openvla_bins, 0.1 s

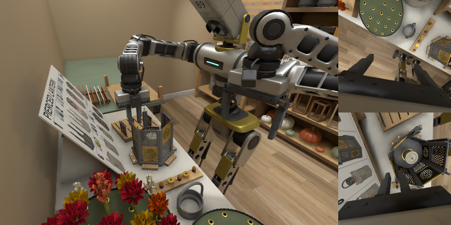R -127 31 678, -1 88 48, 89 -21 40, 22. L 187 25 443, 0 88 48, -67 -35 66, 110. Base. Camera 546, 0 -88 -48

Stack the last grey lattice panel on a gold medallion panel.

124 111 126 128 127 127 51 128 128 128 128 128 128 255 128 128 128
